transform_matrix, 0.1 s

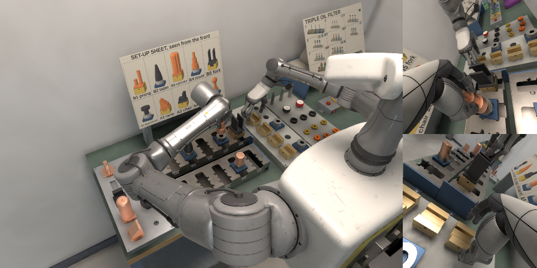R 673 -309 74, 0 0 -100, 1 100 0, 66, tips 12 10 134, 26 92 136, 6 92 135, -11 43 71. L 611 -78 176, 0 0 -100, -50 87 0, 17, tips 16 -34 134, 25 -67 135, 7 -67 135, -11 -47 60. Base. Camera -81 415 975, 61 -35 -71, -50 -86 0
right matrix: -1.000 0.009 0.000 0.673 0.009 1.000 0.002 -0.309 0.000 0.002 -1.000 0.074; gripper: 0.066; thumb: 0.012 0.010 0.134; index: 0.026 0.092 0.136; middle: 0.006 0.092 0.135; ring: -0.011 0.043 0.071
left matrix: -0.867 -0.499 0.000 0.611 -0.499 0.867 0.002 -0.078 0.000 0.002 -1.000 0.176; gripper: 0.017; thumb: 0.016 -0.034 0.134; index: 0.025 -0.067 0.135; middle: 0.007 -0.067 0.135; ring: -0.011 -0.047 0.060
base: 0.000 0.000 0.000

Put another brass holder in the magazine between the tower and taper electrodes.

right matrix: -1.000 0.009 0.000 0.673 0.009 1.000 0.003 -0.309 0.000 0.003 -1.000 0.072; thumb: 0.012 0.011 0.134
left matrix: -0.867 -0.499 0.001 0.610 -0.499 0.867 -0.002 -0.079 0.000 -0.002 -1.000 0.177; gripper: 0.002; thumb: 0.018 -0.062 0.122; index: 0.023 -0.051 0.130; middle: 0.006 -0.054 0.129; ring: -0.011 -0.046 0.060
